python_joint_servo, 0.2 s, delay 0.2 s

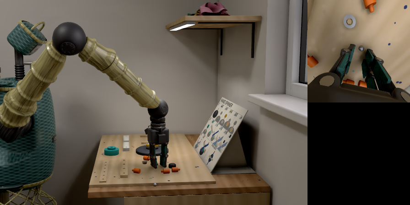R joints 142 28 25 111 -50 -51 111, 697 -215 32, 1 0 -100, 94 35 0, 29. Torso joints 456. Camera 696 -1839 519, -1 99 -14, 100 1 -1
arm.servo_j([2.471, 0.481, 0.434, 1.935, -0.874, -0.884, 1.945])
arm.gripper.move(0.029)
torso.move(0.456)

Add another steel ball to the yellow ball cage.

arm.servo_j([2.471, 0.481, 0.434, 1.934, -0.873, -0.885, 1.944])
arm.gripper.move(0.010)
